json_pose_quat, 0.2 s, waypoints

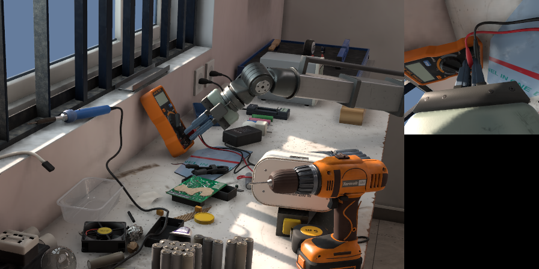R 786 606 62, 69 24 -69, -70 -4 -72, 9. Camera 292 2181 605, 27 -91 -31, -95 -30 5
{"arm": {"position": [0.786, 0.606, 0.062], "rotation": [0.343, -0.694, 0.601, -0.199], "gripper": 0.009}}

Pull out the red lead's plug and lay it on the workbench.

{"arm": {"position": [0.786, 0.606, 0.063], "rotation": [0.347, -0.695, 0.599, -0.194], "gripper": 0.000}}
